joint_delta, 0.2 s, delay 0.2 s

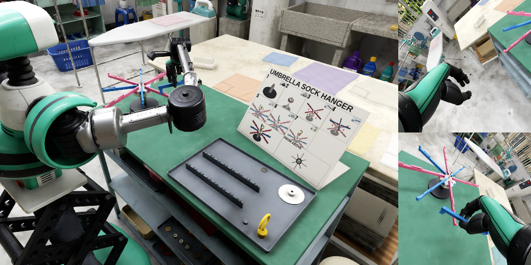R joints 106 44 -87 94 100 -62 -10, 552 -79 1052, 4 -3 -100, 51 86 0, 3, tips 15 38 124, 24 56 125, 6 57 125, -10 43 56, -22 42 51. L joints 127 101 -85 96 91 -87 -6, 396 561 1132, 0 0 -100, -100 0 0, 18, tips 15 -30 125, 24 -63 125, 6 -63 125, -10 -40 66, -21 -39 60. Torso joints 240. Base. Camera -176 -811 1578, 61 50 -61, 63 -77 0

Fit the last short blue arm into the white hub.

R510269491313418509617497t502517494i498492497m500493497r500500500l500500500 L500500500500501500500499t500500500m500500500r500500500l500500500 B500500500
